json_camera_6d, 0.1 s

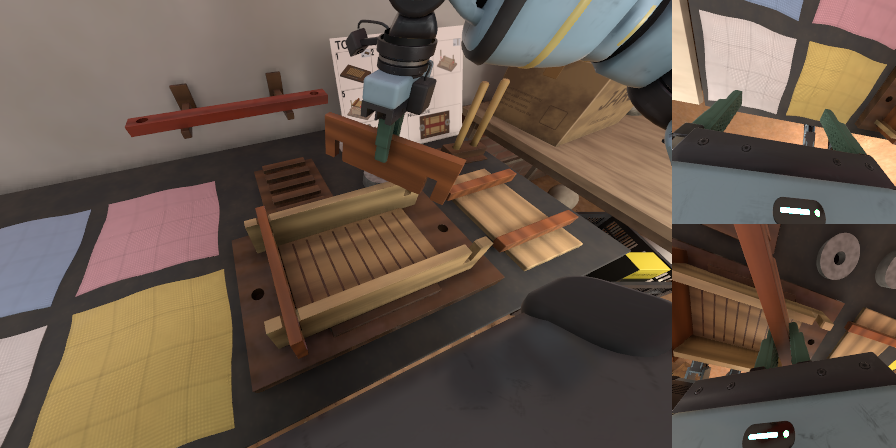R 84 -124 390, -1 63 78, 59 -62 51, 16. L -469 82 149, 0 64 77, 93 -29 24, 110. Base. Head -22 50. Camera 410, 0 -64 -77
{"right": {"position": [0.084, -0.124, 0.390], "rotation": [-0.808, -0.460, 0.369, 0.589, -0.625, 0.512], "gripper": 0.016}, "left": {"position": [-0.469, 0.082, 0.149], "rotation": [-0.374, -0.711, 0.596, 0.928, -0.287, 0.239], "gripper": 0.110}, "base": [0.000, 0.000, 0.000], "head": [-0.383, 0.873]}

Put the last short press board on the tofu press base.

{"right": {"position": [0.113, -0.112, 0.380], "rotation": [-0.705, -0.547, 0.451, 0.709, -0.541, 0.452], "gripper": 0.000}, "left": {"position": [-0.469, 0.082, 0.149], "rotation": [-0.374, -0.711, 0.596, 0.928, -0.286, 0.240], "gripper": 0.110}, "base": [0.000, 0.000, 0.000], "head": [-0.382, 0.873]}
